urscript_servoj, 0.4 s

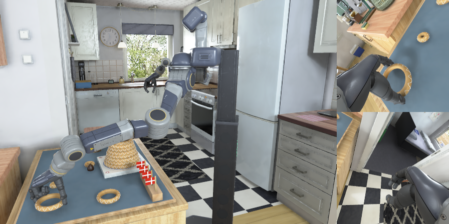R joints 86 81 -69 102 84 -75 1, 457 -385 291, 1 0 -100, 98 20 1, 23, tips 15 28 124, 24 66 125, 6 65 125, -10 40 66, -22 39 60. L joints 79 64 -70 35 89 -53 -53, 447 674 50, 0 0 -100, -100 -10 0, 91, tips 15 7 124, 24 -99 126, 6 -100 125, -10 -40 58, -22 -40 53. Torso joints 639. Base. Camera -175 1310 547, 27 -94 -22, -96 -28 -1
servoj([1.5064, 1.4051, -1.2079, 1.7838, 1.4611, -1.3039, 0.0213]) # right
rq_move(194) # right
set_thumb([0.015, 0.028, 0.124]) # right
set_index([0.024, 0.066, 0.125]) # right
set_middle([0.006, 0.065, 0.125]) # right
set_ring([-0.010, 0.040, 0.066]) # right
set_little([-0.022, 0.039, 0.060]) # right
servoj([1.3826, 1.1214, -1.2297, 0.6089, 1.5551, -0.9250, -0.9223]) # left
rq_move(12) # left
set_thumb([0.015, 0.007, 0.124]) # left
set_index([0.024, -0.099, 0.126]) # left
set_middle([0.006, -0.100, 0.125]) # left
set_ring([-0.010, -0.040, 0.058]) # left
set_little([-0.022, -0.040, 0.053]) # left
set_torso([0.639])
set_base([0.000, 0.000, 0.0000])

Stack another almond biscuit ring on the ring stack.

rq_move(195) # right
set_middle([0.006, 0.066, 0.125]) # right
set_ring([-0.010, 0.040, 0.065]) # right
set_little([-0.021, 0.039, 0.060]) # right
servoj([1.4023, 1.1420, -1.2298, 0.6534, 1.5387, -0.9522, -0.8803]) # left
rq_move(51) # left
set_thumb([0.015, -0.009, 0.127]) # left
set_index([0.023, -0.092, 0.127]) # left
set_middle([0.006, -0.092, 0.125]) # left
set_ring([-0.010, -0.043, 0.056]) # left
set_little([-0.021, -0.041, 0.051]) # left
set_base([0.000, 0.000, -0.0001])
